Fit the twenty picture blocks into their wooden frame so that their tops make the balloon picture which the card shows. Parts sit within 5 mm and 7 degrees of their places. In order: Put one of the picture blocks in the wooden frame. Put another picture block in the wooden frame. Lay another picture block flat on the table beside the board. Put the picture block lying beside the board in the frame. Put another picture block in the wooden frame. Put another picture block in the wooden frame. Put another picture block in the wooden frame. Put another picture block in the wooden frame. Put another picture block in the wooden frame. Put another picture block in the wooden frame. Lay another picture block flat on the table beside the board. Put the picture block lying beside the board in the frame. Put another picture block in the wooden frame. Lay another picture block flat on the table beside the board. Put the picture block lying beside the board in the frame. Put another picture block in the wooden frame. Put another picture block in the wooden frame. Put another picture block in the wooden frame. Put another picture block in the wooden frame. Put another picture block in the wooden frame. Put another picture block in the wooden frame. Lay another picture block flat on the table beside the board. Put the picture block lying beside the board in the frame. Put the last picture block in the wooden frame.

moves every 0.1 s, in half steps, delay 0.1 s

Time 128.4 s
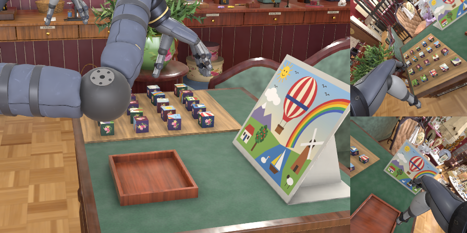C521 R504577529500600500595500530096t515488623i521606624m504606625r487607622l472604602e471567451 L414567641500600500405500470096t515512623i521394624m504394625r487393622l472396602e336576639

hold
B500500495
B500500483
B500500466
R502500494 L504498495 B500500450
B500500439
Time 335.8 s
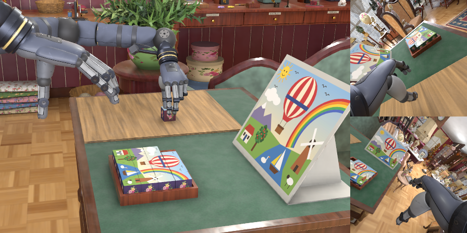C521 R461568443520598505595479524096t515488623i521606624m504606625r487607622l472604602e405568370 L497624602502600491473509596061t514492624i524415626m507416625r490460566l479461560e415573627

L498500607512498503500
L499510587510498503500
L500518562508498500500
L501520533
L500516515504500501500
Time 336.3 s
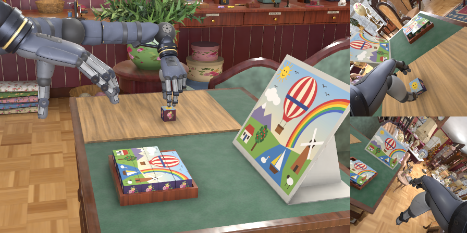C521 R461568443520598505595479524096t515488623i521606624m504606625r487607622l472604602e405568370 L496627627500600499471501596061t514492624i524415626m507416625r490460566l479461560e420573625

L501508502
hold
L500500500
hold
L500502500t501496500i500503499m500504500
L500508500t501495500i500504499m500505500
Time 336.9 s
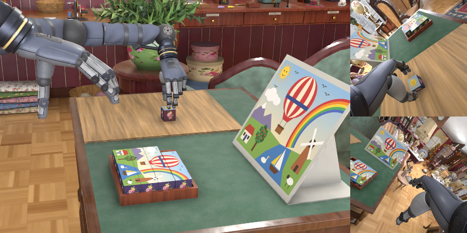C521 R461568443520598505595479524096t515488623i521606624m504606625r487607622l472604602e405568370 L496628627500600500471500596060t515491624i524416626m507417625r490460566l479461560e421574624

L500516500t500495500i500504500
L500522500500498500500t500496500i500505500m500505500
L498522499t500496500i500505500m500505500e496502501
L498518499t500496500i500505500
L500512500t500496500i500505500m500504500
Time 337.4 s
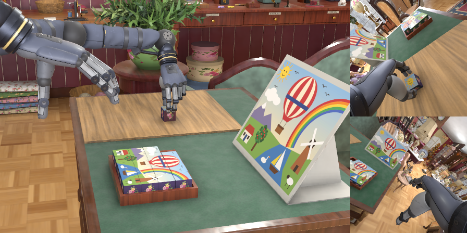C521 R461568443520598505595479524096t515488623i521606624m504606625r487607622l472604602e405568370 L496633627500600500470500595045t515484624i524424625m507425625r490460566l479461560e421575624

L501508498t500496500i500504500m500504500
Lt500496500i500504500m500504500
Lt500496500i500504500m500504500
L499498502t500501500i500504500m500499500
L499488502t500497500i500501500m500501500
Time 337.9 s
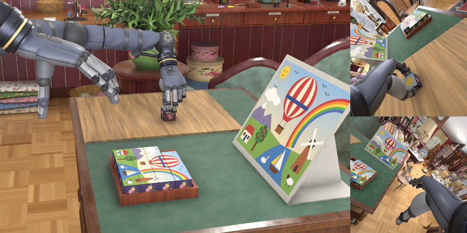C521 R461568443520598505595479524096t515488623i521606624m504606625r487607622l472604602e405568370 L496634627500600500470500595037t515481625i524428625m507428625r490460566l479461560e421575624

L500474500t500492499i500501500m500503499r500500498l500500498
L500448494500498500500t501488498i499503499m500505499r500500497l501500497
L500432485502492501500
L502444463504480501500t501489498i499506499m499506499r500500497l501499497
L504466439506466502500r500500497
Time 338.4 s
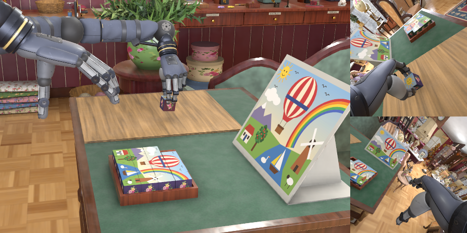C521 R461568443520598505595479524096t515488623i521606624m504606625r487607622l472604602e405568370 L496623625499600501466499594036t515479624i523428625m507428625r490460563l479461557e418572626

L504486410505452503500i500506499l500500498
L504496391505440503500m500506498r500500497l500500498e454480523
L505500383507436506500
L506498384505438505500t500490498r500499497l500499498
L508500384504438507500
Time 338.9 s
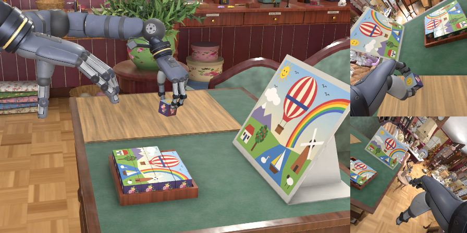C521 R461568443520598505595479524096t515488623i521606624m504606625r487607622l472604602e405568370 L497620600493600506426491567036t515479624i524429625m506429625r490460559l479460553e408568632

L506500386504436507500
L506500386504434507500t500489498r500499498l500499499
L507500382502432509500
L509500382501432511500
L510498387500436508500r499499499l500499499e590502433
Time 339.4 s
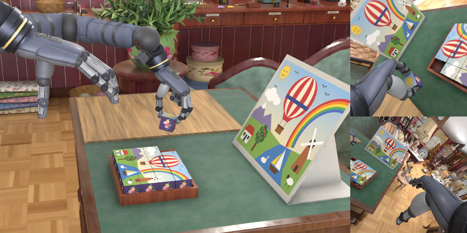C521 R461568443520598505595479524096t515488623i521606624m504606625r487607622l472604602e405568370 L499620568483599502403483514036t515480624i524429625m506429625r490458556l478459551e420569625

L507502405500446508500
L502506430500458506500
L501508457499474504500
L501508480499488502500
hold
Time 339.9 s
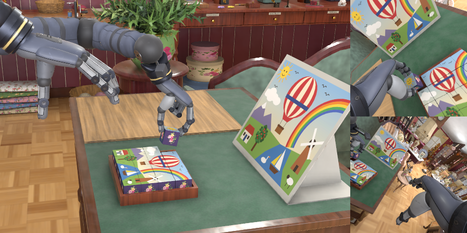C521 R461568443520598505595479524096t515488623i521606624m504606625r487607622l472604602e405568370 L500621549479598495405478477036t515480624i524429625m506429625r490458556l478458551e437571611

L498502499
L498500499500500500500
hold
L500500500
L500502500506500500500
